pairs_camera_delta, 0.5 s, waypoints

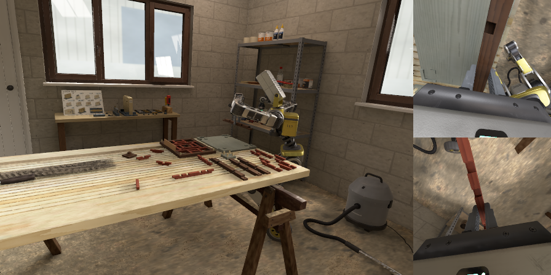R 524 -165 2522, -6 97 25, -100 -6 0, 13. L 242 -117 2062, -5 97 25, 86 -9 51, 28. Base. Camera 1312, 6 -97 -25

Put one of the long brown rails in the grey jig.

R: position x=+0 y=+0 z=+0 grip=-13 | L: position x=+16 y=+81 z=+36 grip=-28 | base forward=+0 left=+0 turn_left=+0.0
